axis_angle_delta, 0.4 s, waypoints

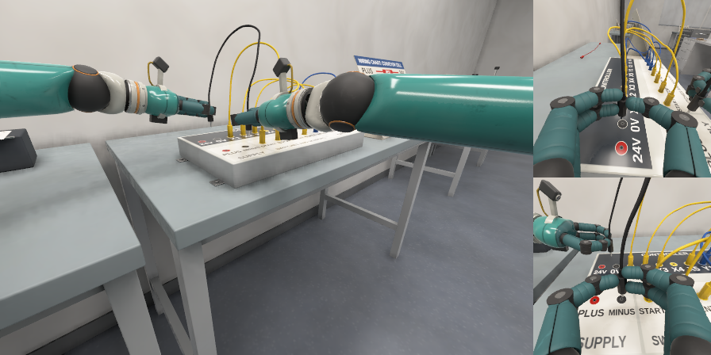R 677 40 912, 76 62 -19, 64 -77 2, 5, tips 0 -13 130, 12 8 130, -12 11 131. L 752 134 920, 65 -72 -22, -74 -67 1, 5, tips 0 13 130, 12 -8 130, -12 -11 131. Base. Head 0 23. Camera 193 0 983, 92 0 -39, 0 -100 0

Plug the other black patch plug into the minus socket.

right position: 0.8 0.7 -0.5; rotation: -0.13 0.22 -0.97 0.1; gripper: 0.0; thumb: 0.0 1.9 -1.4; index: 0.0 -1.4 -0.9; middle: 0.0 -1.7 -1.1
left position: 0.5 -0.6 -1.0; rotation: -0.76 -0.63 0.16 0.5; gripper: 0.0; thumb: 0.0 -1.9 -1.4; index: 0.0 1.4 -0.9; middle: 0.0 1.8 -1.1
base: 0.0 0.0 0.0
